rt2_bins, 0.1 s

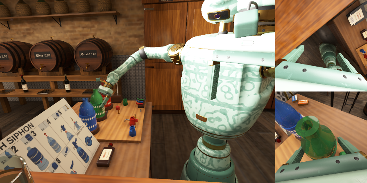R 468 -555 125, 70 12 -71, 18 -98 0, 107. L 464 282 409, 0 0 -100, 0 -100 0, 110. Base. Camera 775 401 531, -52 -79 -33, -83 56 -4

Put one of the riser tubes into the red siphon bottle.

0 122 127 135 128 128 128 7 128 128 128 128 128 128 0 128 128 128
